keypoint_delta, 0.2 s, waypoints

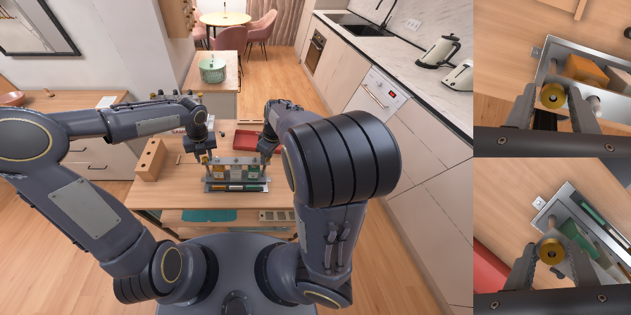R 122 508 384, 0 100 0, -68 0 -73, 36. L -129 509 383, 0 100 0, 98 0 22, 36. Base. Head 0 53. Camera 683, 0 80 61, 100 0 0

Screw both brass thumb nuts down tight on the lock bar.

R500500499478499514521500489 L500499500489501525514501476 B500500500 E501500
